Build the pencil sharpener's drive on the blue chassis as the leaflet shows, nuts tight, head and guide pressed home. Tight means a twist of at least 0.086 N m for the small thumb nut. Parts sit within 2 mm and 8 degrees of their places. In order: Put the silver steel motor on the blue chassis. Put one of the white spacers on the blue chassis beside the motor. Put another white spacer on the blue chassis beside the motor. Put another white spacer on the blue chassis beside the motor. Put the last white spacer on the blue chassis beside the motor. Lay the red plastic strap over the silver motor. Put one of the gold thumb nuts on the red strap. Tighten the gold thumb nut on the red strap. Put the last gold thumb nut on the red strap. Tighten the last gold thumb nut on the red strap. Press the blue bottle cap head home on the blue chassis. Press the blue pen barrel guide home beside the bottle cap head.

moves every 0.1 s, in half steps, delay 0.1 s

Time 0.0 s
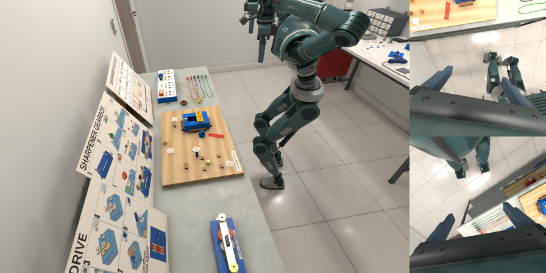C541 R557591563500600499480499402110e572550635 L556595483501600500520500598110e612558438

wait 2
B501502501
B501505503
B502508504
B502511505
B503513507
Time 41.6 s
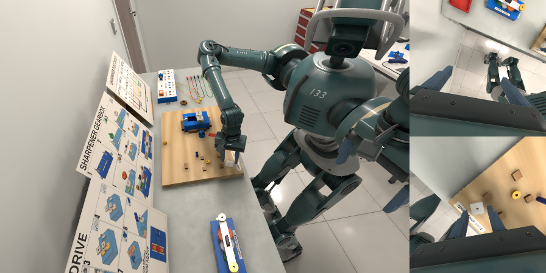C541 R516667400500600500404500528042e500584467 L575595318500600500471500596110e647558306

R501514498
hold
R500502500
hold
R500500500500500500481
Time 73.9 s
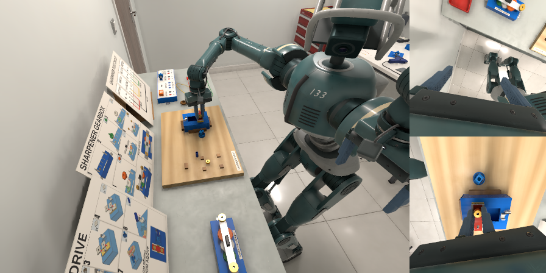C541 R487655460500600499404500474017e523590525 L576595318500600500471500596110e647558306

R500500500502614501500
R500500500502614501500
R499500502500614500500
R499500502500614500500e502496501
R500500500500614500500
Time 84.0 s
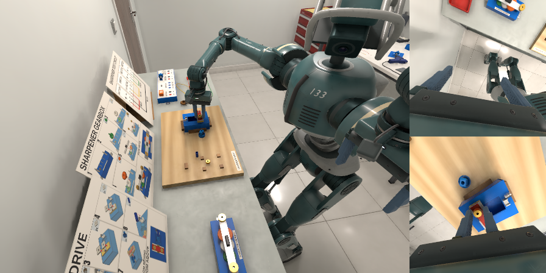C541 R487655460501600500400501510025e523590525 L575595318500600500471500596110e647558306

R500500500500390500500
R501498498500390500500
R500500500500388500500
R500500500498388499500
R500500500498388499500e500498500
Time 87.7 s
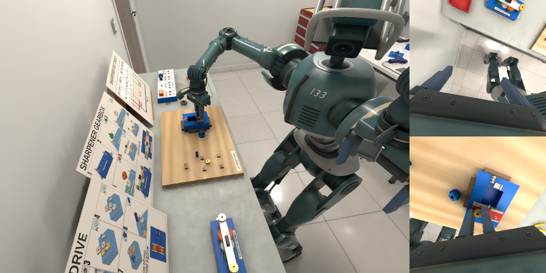C541 R487655460500600499443501582017e523590525 L575595318500600500471500596110e647558306

R500500500500608500500
R502500501502608501500
R501500503501608498500e499494497
R499500502501610498500
R500500500500610500500
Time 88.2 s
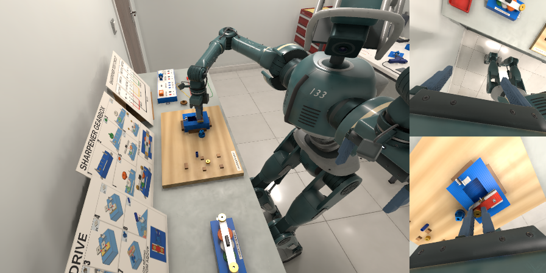C541 R487655460500600499538501593017e523589525 L575595318500600500471500596110e647558306

R500500500502606501500
R502500501503586499500
R500500500501566498500e499494497
R500500500500556500500
R501500503500552500500
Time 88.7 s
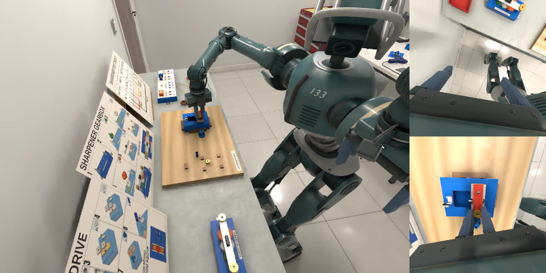C541 R487655460501600500594500534017e523588524 L575596318500600500471500596110e647558306

R501500503500534500500
hold
R500500500
hold
R500500500500500500510
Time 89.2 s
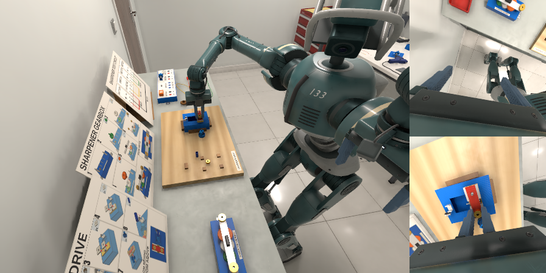C541 R487655460500600499599500510017e523588525 L575595318500600500471500596110e647559306

R500500500500500500509
hold
hold
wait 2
R502480492
R503462479500494500500
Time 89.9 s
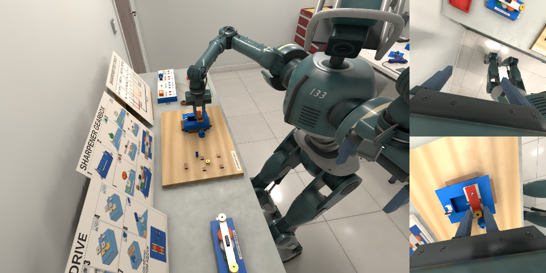C541 R487655460500600499599500510026e523588524 L575595318500600500471500596110e647559306

R506466461500466500500
R509484444500434500504e470478461
R510498438501412498500e465480454
R510504438500402500500e466488452
R509508440500398500500e467496453
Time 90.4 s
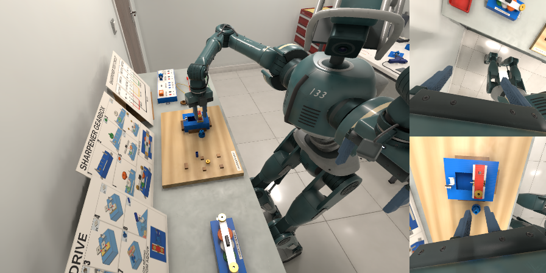C541 R488649449501600500587499550030e517584517 L575595318500600500471500596110e647558306

R509508440500398500500e468498451
R509510440500398500500e469500449
R509512440500398500500e471504450
R509514440498398499500e474504449
R508514442498398499500
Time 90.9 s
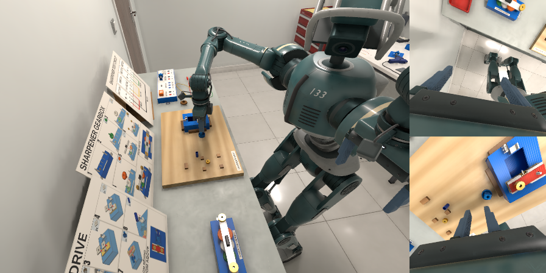C541 R490652433500600501511499599030e508583504 L575595318500600500471500596110e647558306

R508514442500398500500
R508516442500398500500
R511518441498398499500
R510520443498398499500e484512446
R509522444500400500500e486512446
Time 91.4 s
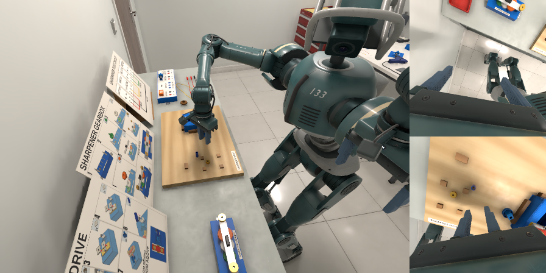C541 R492656418500600501426500567030e502586490 L575596318500600500471500596110e647558306

R508522446500404500500e488514447
R508520453498414499500e491518455
R505520462498430499500e494514466
R504522473499458502500
R503522479499482502500
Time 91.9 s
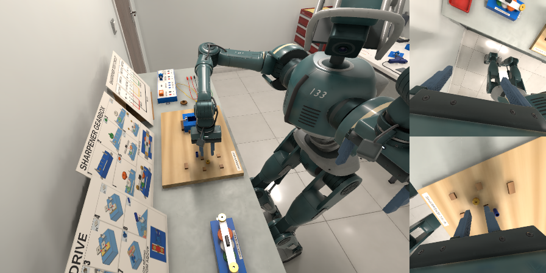C541 R494662405500600500400500492030e499590477 L575596318500600500471500596110e647558306

R502514487
hold
hold
hold
hold
R500512500
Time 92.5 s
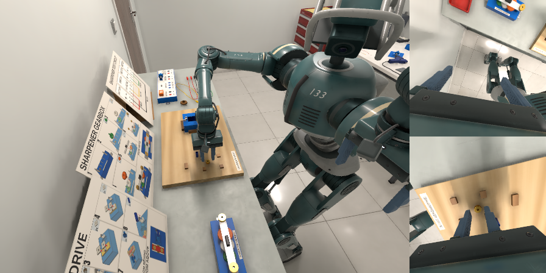C541 R495665402500600500401500484030e499591474 L575595318500600500471500596110e647558306

R498522499
R498526499
R500520500
R502512501
hold
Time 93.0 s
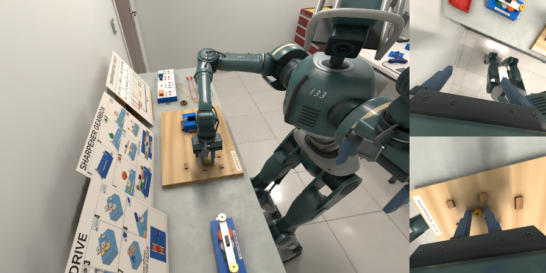C541 R494670402500600500401500485030e498594473 L575595318500600500471500596110e647559306

hold
R500500500500500500481
hold
hold
hold
hold
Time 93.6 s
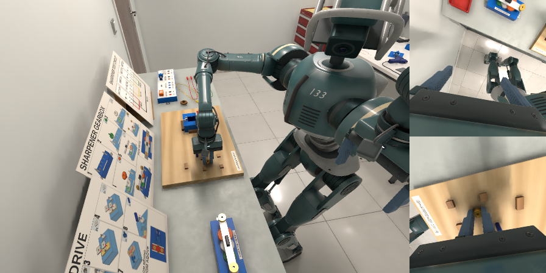C541 R494670402500600500401500485017e498594473 L575595318500600500471500596110e647559306

hold
R498476508
R497454521500496500500
R492444549500476500500
R488448579501452498500
R484456597501428498500
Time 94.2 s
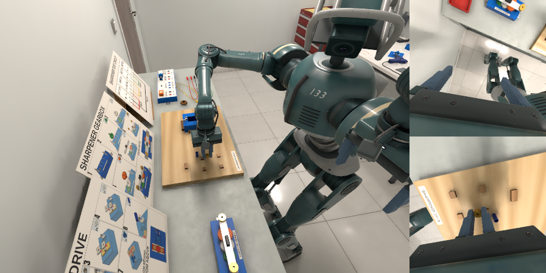C541 R494662407499600500403499478017e499590479 L576596318500600501471500596110e647559306

R484464606501410498500
R482470609500400500500e539492602
R482474609500398500500
R483480612503400499500
R483484612503400499500
